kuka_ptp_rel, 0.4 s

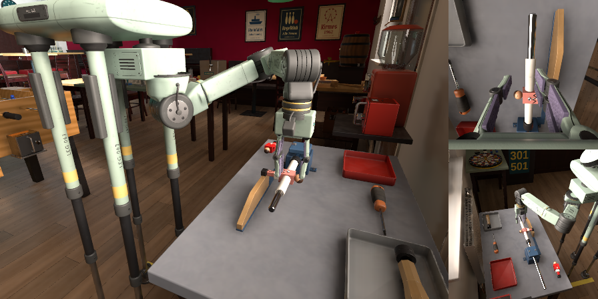R joints -57 109 78 122 68 90 24, 613 -51 899, 1 0 -100, -100 1 -1, 44. Torso joints 592. Base. Camera 700 -639 1177, -39 85 -36, 91 41 -1

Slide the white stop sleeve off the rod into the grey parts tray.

PTP_REL {A1 -1.85, A2 -0.05, A3 -1.12, A4 2.37, A5 -0.57, A6 0.00, A7 -0.69}
